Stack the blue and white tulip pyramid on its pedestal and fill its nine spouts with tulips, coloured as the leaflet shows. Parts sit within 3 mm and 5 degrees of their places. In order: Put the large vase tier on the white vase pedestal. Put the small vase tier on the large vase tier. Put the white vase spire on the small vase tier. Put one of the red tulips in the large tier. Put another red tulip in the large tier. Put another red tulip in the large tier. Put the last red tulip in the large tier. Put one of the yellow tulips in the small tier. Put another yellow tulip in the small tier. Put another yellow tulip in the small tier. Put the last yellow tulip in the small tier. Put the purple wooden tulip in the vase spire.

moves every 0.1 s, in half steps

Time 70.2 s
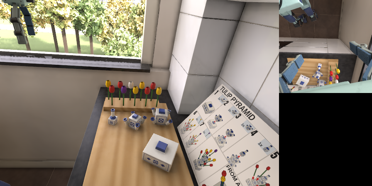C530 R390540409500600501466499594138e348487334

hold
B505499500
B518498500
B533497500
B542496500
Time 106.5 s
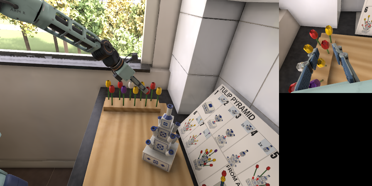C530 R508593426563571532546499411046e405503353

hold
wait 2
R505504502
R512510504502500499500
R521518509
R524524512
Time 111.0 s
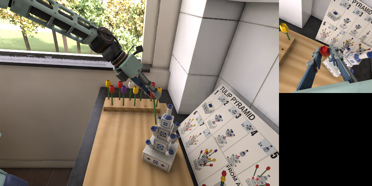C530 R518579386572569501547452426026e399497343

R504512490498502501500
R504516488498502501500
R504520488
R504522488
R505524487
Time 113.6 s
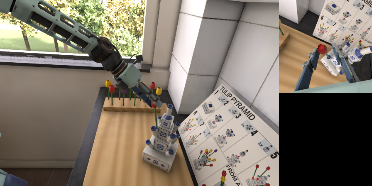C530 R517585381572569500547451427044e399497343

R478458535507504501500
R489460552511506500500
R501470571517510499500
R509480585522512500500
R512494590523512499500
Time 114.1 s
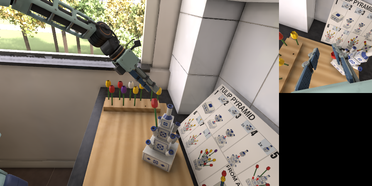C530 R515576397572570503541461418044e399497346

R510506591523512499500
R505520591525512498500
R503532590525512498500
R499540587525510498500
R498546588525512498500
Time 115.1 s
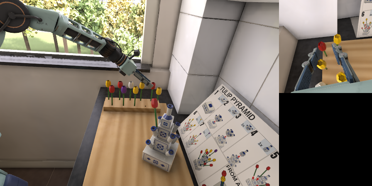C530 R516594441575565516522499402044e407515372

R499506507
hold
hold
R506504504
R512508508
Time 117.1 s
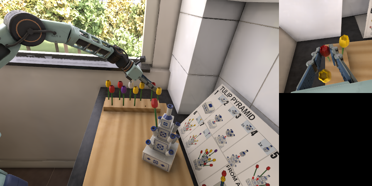C530 R524601444575564516521500402026e413524375

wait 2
R500490500
R500476500
R499454498
R500440494
R495436478503502501500
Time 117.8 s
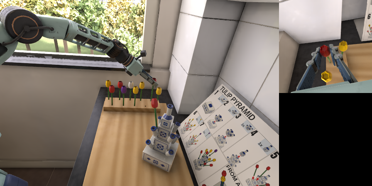C530 R524592444575564516521500402026e413521373

R492446456503506503500
R487456432507508506500
R482466414508510508500
R480472400509512507500
R480476396509514507500
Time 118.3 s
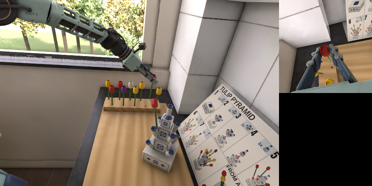C530 R520581425573566515514507401026e406507359

R480476396508514508500
R479474394508514508500
R479474394508514508500
R479476394508514510500
R482478395508514510500
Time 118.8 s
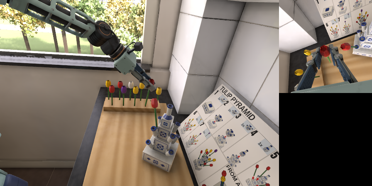C530 R515574399571569512502515401026e396495343

R487480395509514507500
R489482396509514507500
R493486395508512508500
R498490392508512508500
R503494393509514507500
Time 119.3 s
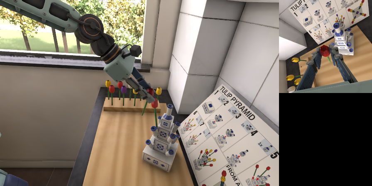C530 R512569367568573510488524404026e387490330

R505494392509514507500
R507496391509514507500
R513498395508512508500
R521502405508512508500
R533510417509514507500
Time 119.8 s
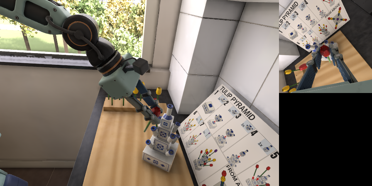C530 R515569339564577508474531408026e387490322

R549518430509514507500
R564526445507514506500
R574532460507514506500
R574532475508512503500e576540494
R567528483505508502500e566538498
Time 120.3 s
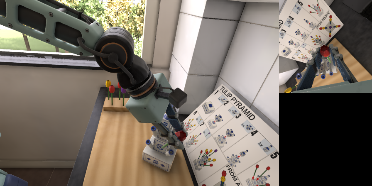C530 R532576325559580507461536415026e405498317

R546518490504506500500e545528499
R527510493
R512504497502502499500
hold
hold
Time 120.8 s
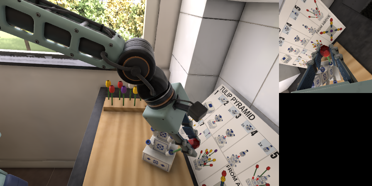C530 R539579323559580507458538417026e412503317

hold
hold
R501500502
R500502504
R500504504499498503500
R499506507
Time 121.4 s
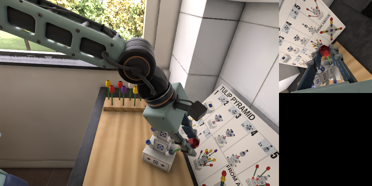C530 R539579324558581507459538417026e413503317

R498512510
R496518512
R496522512
R496524512
R496522510
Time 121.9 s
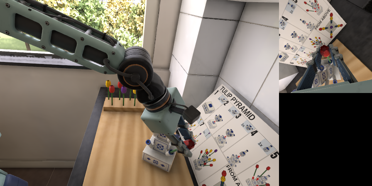C530 R538584327558581508459537417026e413503318

R496520510
R497514508
R498510505
hold
R499502503
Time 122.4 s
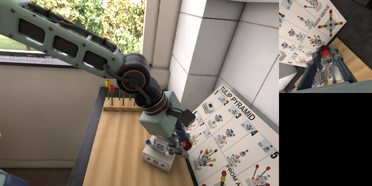C530 R537587329558581508459537417026e414503319

hold
hold
R500500500498500501518
hold
R500500500500500500500
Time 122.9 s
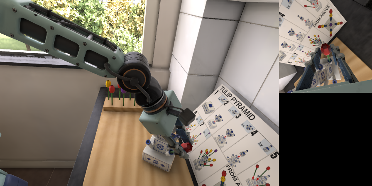C530 R537587329558581507459536417039e414503319

hold
hold
hold
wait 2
R497492497
R490480498
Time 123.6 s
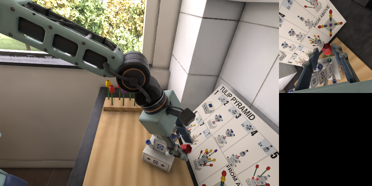C530 R537587329558581507459537417044e413503319

R480464498
R470454502
R458456518496500500500
R449466539494500500500
R443476561493500499500
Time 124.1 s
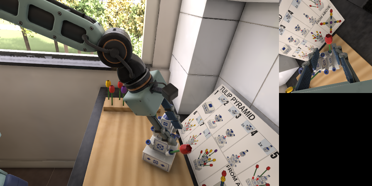C530 R526576334558581505459535416044e403496322

R437484572491500499500
R432488576489502500500
R433488578491502499500
R434488580491500499500
R435490579489500500500
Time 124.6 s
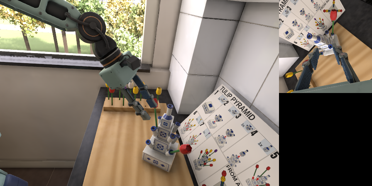C530 R508572355560580497459528413044e388490331

R437492583488500498500
R440492584490502498500
R445494586491502499500
R451498590491500499500
R459504593491500499500
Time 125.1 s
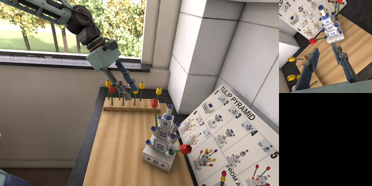C530 R493571379561578489459520411044e382489337

R464506595491500499500
R467506598491500499500
R471508601490500498500
R471508601490500498500
R473510600490502498500
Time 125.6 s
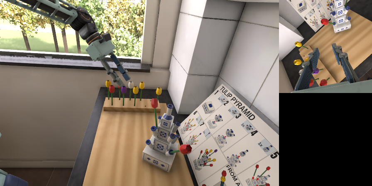C530 R484573406562576482458513410044e388494350

R472512598491500499500
R472518598491500499500
R471526592490500498500
R473536587490500498500
R476546582492500497500
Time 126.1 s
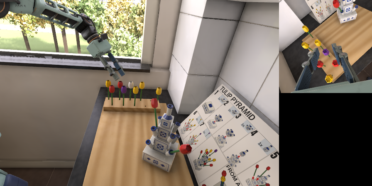C530 R477579429562574475457505410044e393506371

R476554577492500497500
R479552565492500497500
R483546553493500499500
R490534534
R495520519499498498500
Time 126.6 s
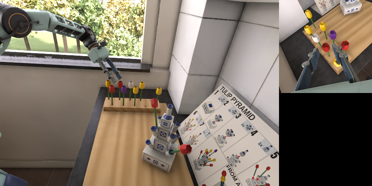C530 R472592445563571469457500410044e395521387

R497508508
hold
hold
hold
R505504496
R508512494
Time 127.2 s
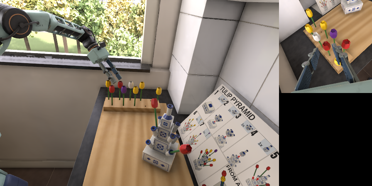C530 R471593446564571470458500409044e395522388

R515522489
R518530486
R522530484
R523526488
R518520490
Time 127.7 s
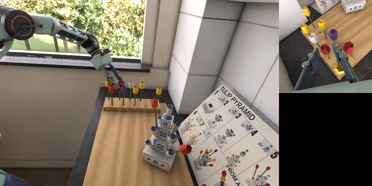C530 R476599442564571470457500410044e397523387

R511514495
R506506498
R502502499
R500500500498500501474
hold
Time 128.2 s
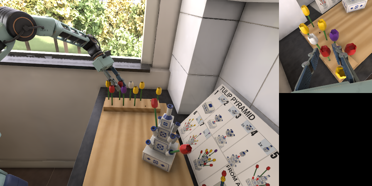C530 R478602441564571470457500410043e398524387

hold
hold
hold
hold
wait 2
R500490500
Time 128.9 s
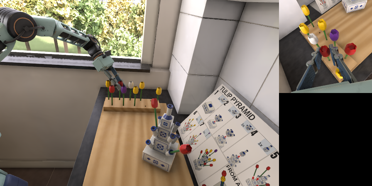C530 R478602442564571469457499410026e398524388

R500478500
R500458500
R501440497
R500424496502502499500
R500416496503504497500
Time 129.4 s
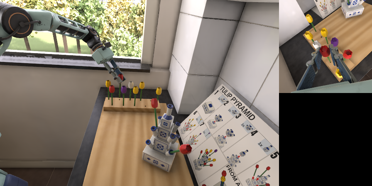C530 R478589441564571470457500410026e397520385

R501410491503506492500
R501408487504508490500
R503412477504510490500
R507426465504510490500
R510444450504510490500
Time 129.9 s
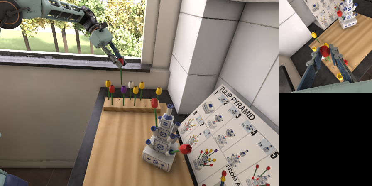C530 R479567437567567468452507413026e393513380

R511462439506510489500
R515480427506510489500
R517498415504510490500
R518512408504510490500
R518518404506508489500
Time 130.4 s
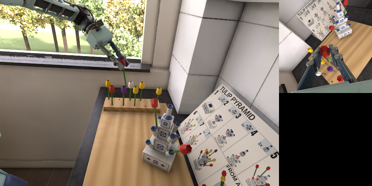C530 R483562415571561465445518418026e388501366

R517520400507508491500
R517520400505510491500
R519524401505510491500
R517526402505510491500
R517524402504510490500
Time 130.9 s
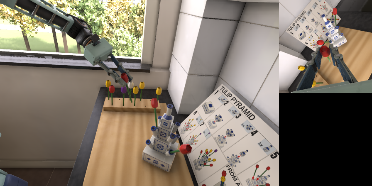C530 R488568388574556463441528424026e384494353

R517524402506510489500
R518526404507510491500
R518526404505510491500
R518526404504510490500
R517526406504510490500
